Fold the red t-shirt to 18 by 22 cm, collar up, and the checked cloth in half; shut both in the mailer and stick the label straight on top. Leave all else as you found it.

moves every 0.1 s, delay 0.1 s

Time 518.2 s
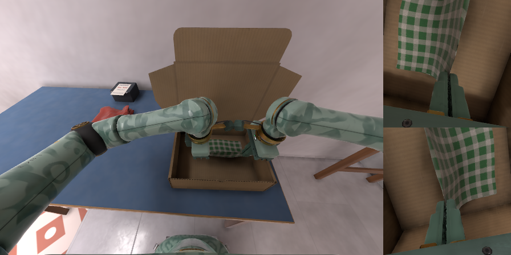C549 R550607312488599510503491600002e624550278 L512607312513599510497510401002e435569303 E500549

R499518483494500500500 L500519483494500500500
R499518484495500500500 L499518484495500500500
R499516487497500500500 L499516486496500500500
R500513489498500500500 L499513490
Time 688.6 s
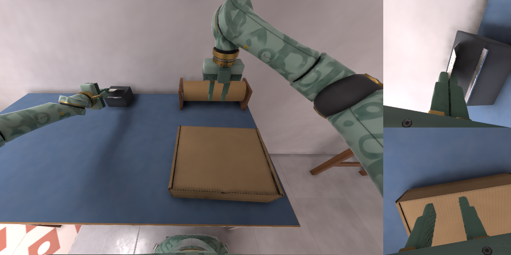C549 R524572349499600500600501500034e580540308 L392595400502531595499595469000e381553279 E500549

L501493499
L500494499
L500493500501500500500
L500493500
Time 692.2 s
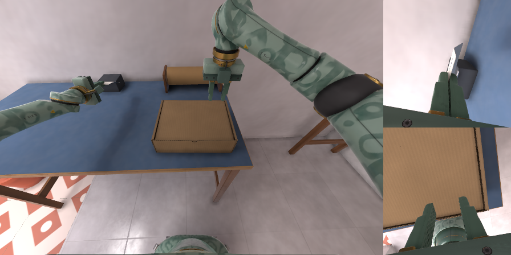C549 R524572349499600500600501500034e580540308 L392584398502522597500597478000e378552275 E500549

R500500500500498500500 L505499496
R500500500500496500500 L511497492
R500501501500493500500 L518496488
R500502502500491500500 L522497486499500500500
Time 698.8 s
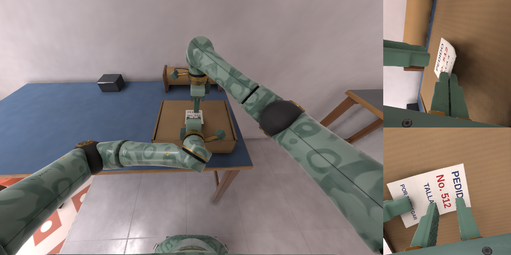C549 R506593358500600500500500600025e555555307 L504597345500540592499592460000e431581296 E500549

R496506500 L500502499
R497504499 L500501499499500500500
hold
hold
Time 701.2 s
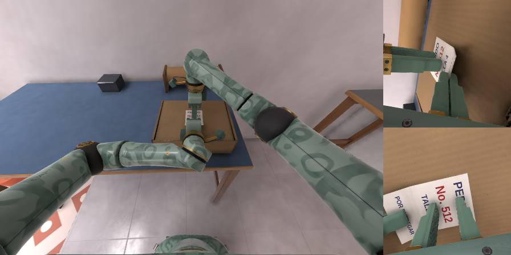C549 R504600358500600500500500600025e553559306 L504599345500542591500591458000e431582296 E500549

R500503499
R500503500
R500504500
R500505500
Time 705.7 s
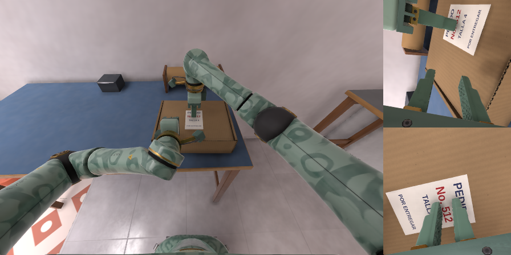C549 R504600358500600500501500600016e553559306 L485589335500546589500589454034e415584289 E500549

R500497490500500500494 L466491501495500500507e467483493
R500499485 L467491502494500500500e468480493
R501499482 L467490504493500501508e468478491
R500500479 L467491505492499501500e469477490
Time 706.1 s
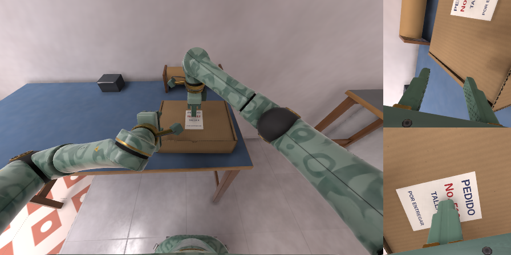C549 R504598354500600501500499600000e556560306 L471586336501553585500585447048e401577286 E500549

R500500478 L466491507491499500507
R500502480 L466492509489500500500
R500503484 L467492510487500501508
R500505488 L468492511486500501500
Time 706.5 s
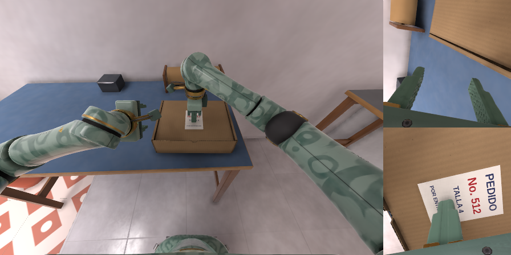C549 R504599346500600501500499600000e562562306 L457582339500563577500577437063e388568281 E500549

R500506492 L468492511486500500506
R500506496 L470491511487500500500
R500506499 L473492511487500500503
R500505500 L479494509489500500500
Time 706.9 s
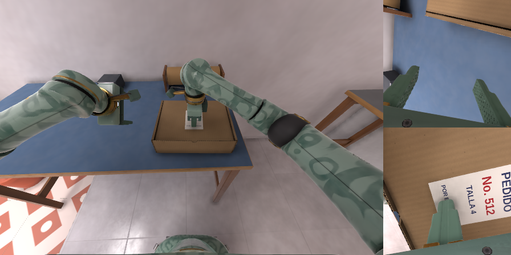C549 R504601343500600500500500600000e564564305 L444579344500577563500563423077e382559277 E500549

R500504500 L485495507492500500500
L491497503496499500500
L497499501
hold
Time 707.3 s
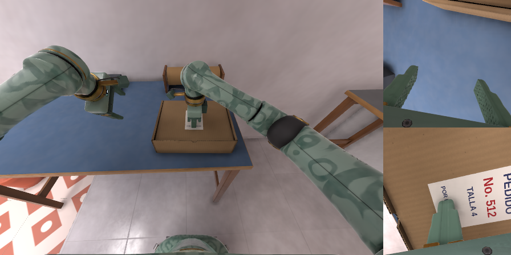C549 R504602343500600500500500600000e563565305 L437577347501585553500553415080e380555277 E500549

hold
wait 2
R500497499
R500492501
R500490508
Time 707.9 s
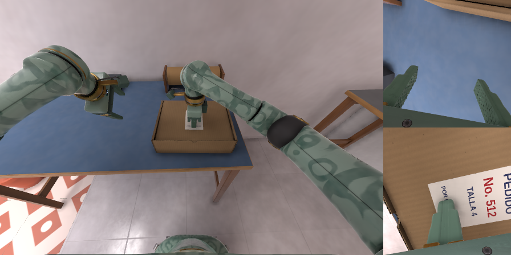C549 R504602343500600500500500600000e563565305 L437577347500585553501553415080e381555277 E500549

R500492515
R500497521e484497501
R500501523e482500500
R500506515500500500500
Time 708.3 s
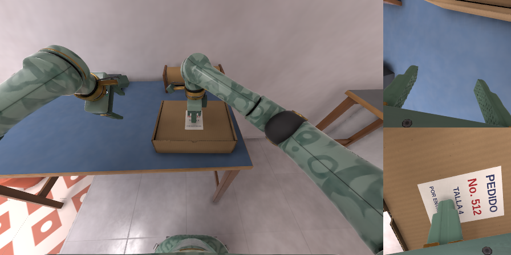C549 R504599349500600500500500600000e560562306 L437577347500585553501553415080e381555277 E500549

R500507507
R501507502
R500505500
hold
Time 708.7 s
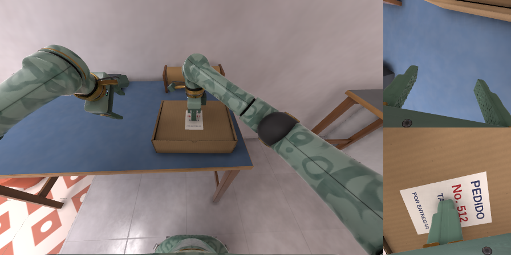C549 R504602353500600499500501600000e556563306 L437577347500585553501553415080e381555277 E500549

R500502500
R500497500
R500492501
R500490507
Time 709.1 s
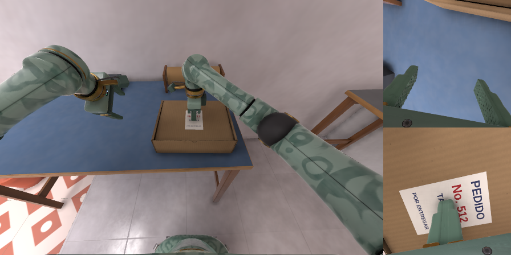C549 R504602353500600500500500600000e556563306 L437577347500585553501553415080e381555277 E500549

R500492515
R500497521
R500501522
R500506515
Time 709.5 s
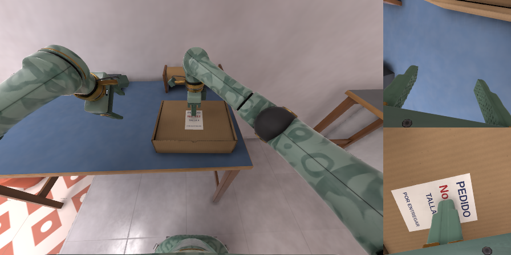C549 R504599358500600499500501600000e552558306 L437577347500585553501553415080e381555277 E500549

R500507507
R500507502
R501505500
hold
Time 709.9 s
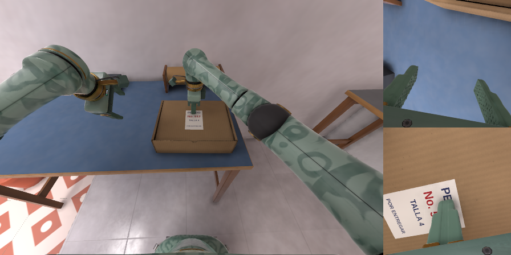C549 R504602362500600499500501600000e548557306 L437577347500585553501553415080e381555277 E500549

hold
hold
R501495499500500500510
R501487499500500500517
R500477498
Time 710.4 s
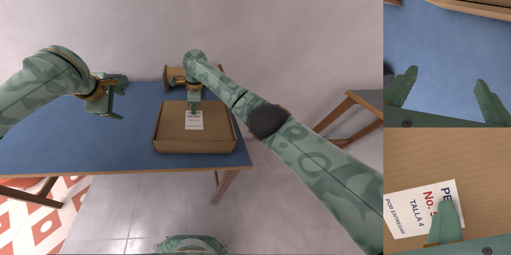C549 R504601362500600500500500600000e548557306 L437577347500585553501553415080e381555277 E500549

R501471496500500500511
R508469495500502500500
R516471494499504500511
R526473492499507500500
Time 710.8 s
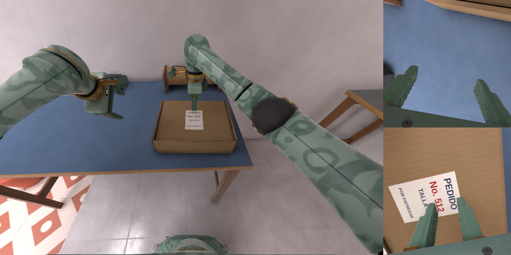C549 R505591361500600500501500600028e551553308 L437577347500585553501553415080e381555277 E500549

R533475489500508500511e543486504
R540477488500510500500e551482502
R543479487499511500510e552478498
R543483487498512500500e548480495
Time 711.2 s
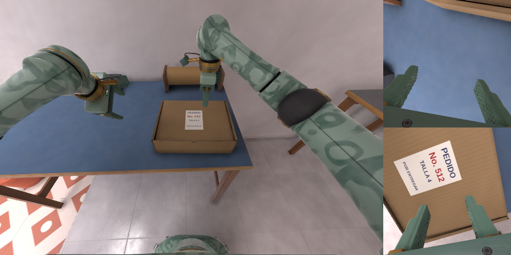C549 R517580358500600501513499599050e567547309 L437577347500585553501553415080e381555277 E500549

R541485487499512500505
R539486488499512500500
R538487488499512500505
R538489488499512500500
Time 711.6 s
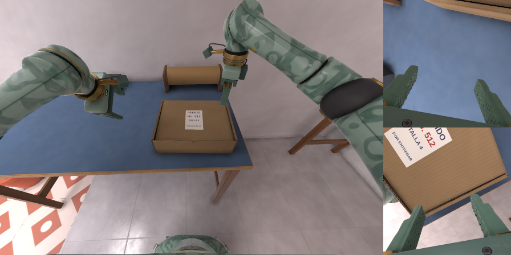C549 R534573353500600501529499596065e586540306 L437577346500585553501553415080e380555277 E500549

R539489488499513500504
R539490488499514500500
R539491488499515500504
R537494489499514500500e527496483
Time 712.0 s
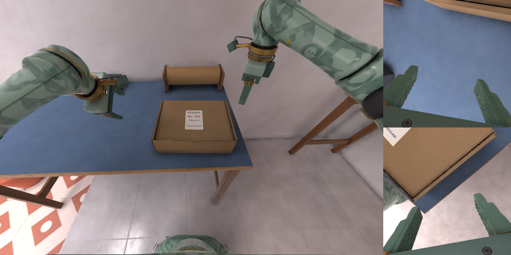C549 R550569349500600501546499589074e600536300 L437577346500585553501553415080e380555277 E500549

R534495490499513500500
R527497492499510500500
R520498493500508500500
R511499496
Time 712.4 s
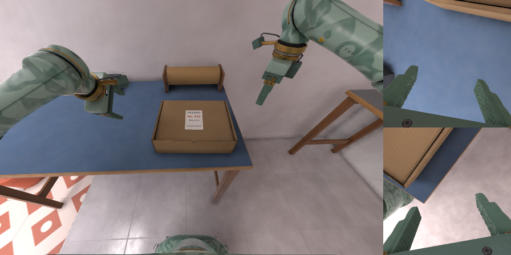C549 R564567345500600500562500579078e610534293 L437577347500585553501553415080e380555277 E500549

R504499499500501500503
hold
hold
R500500499
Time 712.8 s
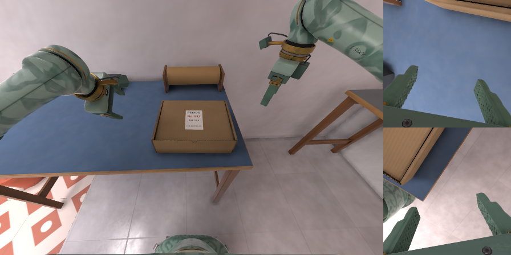C549 R567567344500600500564500577081e612534291 L437577346500585553501553415080e380555277 E500549

hold
hold
hold
hold
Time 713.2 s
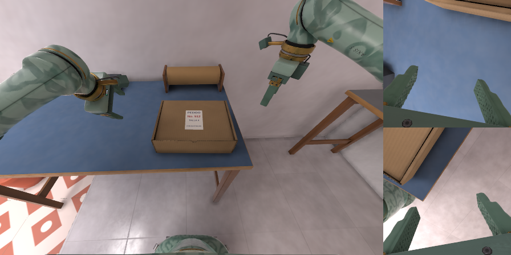C549 R567567344500600500564500577081e612534291 L437577346500585553501553415080e380555277 E500549

hold
hold
hold
hold
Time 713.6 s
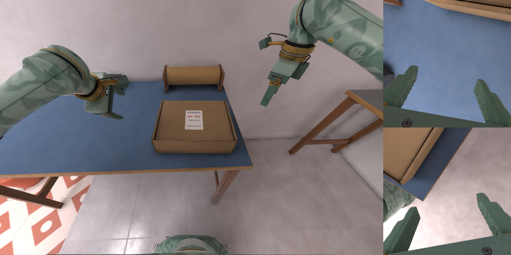C549 R567567344500600500564500577081e612534292 L437577347500585553501553415080e380555277 E500549

done
